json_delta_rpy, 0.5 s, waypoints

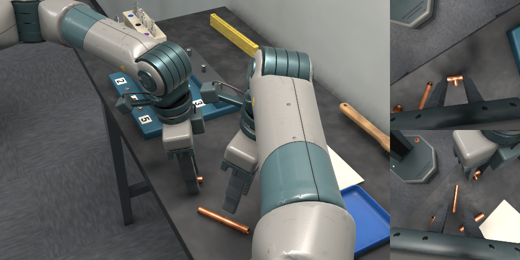R 659 5 86, -10 14 -98, 83 56 0, 36. L 638 136 17, 15 -6 -99, 39 92 0, 40. Camera 379 -418 664, 33 68 -65, 90 -44 -1

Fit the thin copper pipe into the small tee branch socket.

{"right": {"position": {"x": 0.2, "y": -0.1, "z": -0.4}}, "left": {"position": {"x": 35.7, "y": 4.8, "z": 80.0}, "rotation": {"roll": -0.1, "pitch": -0.1, "yaw": -5.6}, "grip": 0.23}}
